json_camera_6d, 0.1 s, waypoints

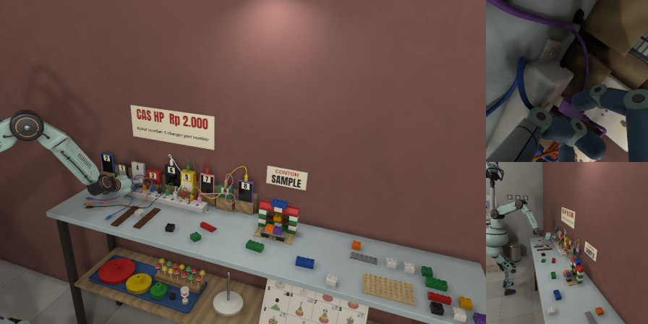R -513 114 1676, 32 7 95, 16 -99 2, 25, tips 0 28 100, 15 5 131, -15 8 131. Base. Camera 829, 4 -92 -39
{"arm": {"position": [-0.513, 0.114, 1.676], "rotation": [-0.936, -0.142, 0.322, 0.157, -0.987, 0.022], "gripper": 0.025, "thumb": [0.000, 0.028, 0.100], "index": [0.015, 0.005, 0.131], "middle": [-0.015, 0.008, 0.131]}, "base": [0.000, 0.000, 0.000]}

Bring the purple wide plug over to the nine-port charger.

{"arm": {"position": [-0.512, 0.113, 1.676], "rotation": [-0.936, -0.142, 0.322, 0.157, -0.987, 0.021], "gripper": 0.009, "thumb": [0.000, 0.027, 0.100], "index": [0.007, 0.005, 0.127], "middle": [-0.007, 0.006, 0.126]}, "base": [0.000, -0.001, 0.000]}
